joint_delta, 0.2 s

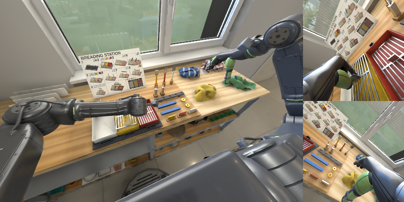R joints 5 74 37 114 79 -99 14, 373 -465 1093, 0 0 -100, 100 0 0, 96, tips 15 -12 123, 21 106 124, 4 106 125, -13 107 122, -28 104 102. L joints 83 5 -99 103 41 -109 94, 454 -2 904, 9 35 -93, -99 -8 -13, 0, tips 14 -39 124, 17 -51 125, 7 -45 63, -10 -43 56, -22 -42 51. Torso joints 403. Base. Camera 96 -31 1370, 62 -23 -75, -35 -94 0

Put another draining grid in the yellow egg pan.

L499496499496500497500500t508464480i508535478m500500500r500500500l501500500 B500500500
